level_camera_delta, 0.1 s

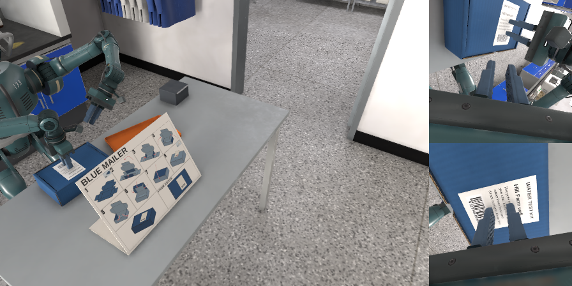R -567 865 876, 0 100 0, 77 0 -64, 20. L -500 767 1022, -47 64 -61, -39 -77 -51, 18. Base. Camera 964, 0 66 76, 100 0 0

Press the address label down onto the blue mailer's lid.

R497503497500500500480 L500500500 B500500500
